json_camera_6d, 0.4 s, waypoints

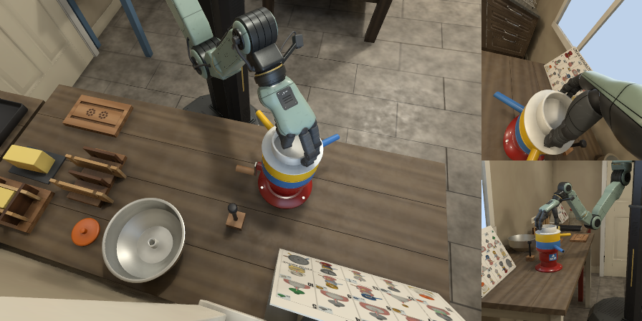R 128 -49 678, 10 52 85, 50 72 -49, 101, tips 20 -4 149, 31 116 150, 8 116 150, -14 52 67. Base. Camera 847, -6 -46 -88
{"arm": {"position": [0.128, -0.049, 0.678], "rotation": [0.862, -0.471, 0.187, 0.497, 0.715, -0.491], "gripper": 0.101, "thumb": [0.020, -0.004, 0.149], "index": [0.031, 0.116, 0.150], "middle": [0.008, 0.116, 0.150], "ring": [-0.014, 0.052, 0.067]}, "base": [0.000, 0.000, 0.000]}

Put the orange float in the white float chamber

{"arm": {"position": [0.128, -0.049, 0.678], "rotation": [0.862, -0.471, 0.187, 0.497, 0.716, -0.490], "gripper": 0.115, "thumb": [0.020, -0.013, 0.147], "index": [0.030, 0.124, 0.150], "middle": [0.008, 0.126, 0.150], "ring": [-0.013, 0.048, 0.076]}, "base": [0.000, 0.000, 0.000]}
